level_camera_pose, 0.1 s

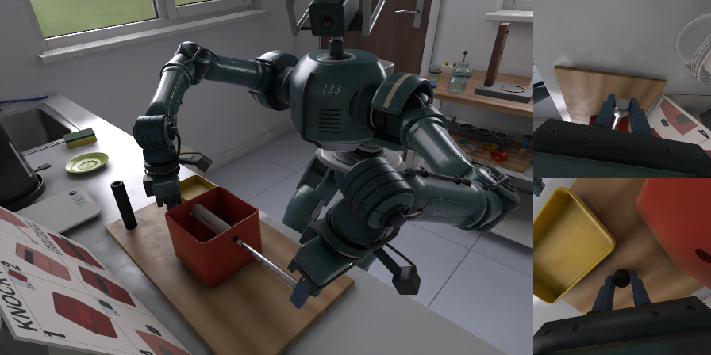R -232 480 618, 0 100 -1, 25 -1 -97, 27. L 30 419 348, -35 92 14, -72 -17 -67, 26. Base. Camera 512, -4 53 85, 100 7 0
R442620405500600499525499403027 L508605337465592514428483433026 B500500500

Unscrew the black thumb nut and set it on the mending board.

R442620405500600499525499403041 L508605337464592515428483433014
